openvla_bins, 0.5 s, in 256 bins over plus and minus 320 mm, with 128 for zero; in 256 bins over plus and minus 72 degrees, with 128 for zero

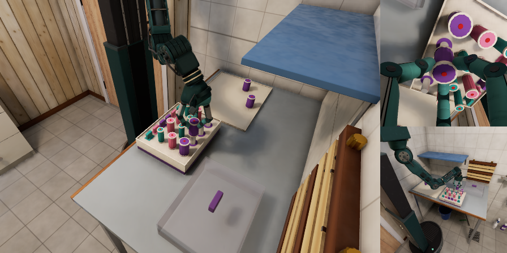R 15 -16 707, -3 73 68, -79 -44 42, 29, tips 0 -22 151, 20 12 151, -20 12 151. Base. Camera 1468, 4 -73 -68

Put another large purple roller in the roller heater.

128 133 133 127 128 128 24 128 128 128 128 128 128 128 128 128 128 128 128
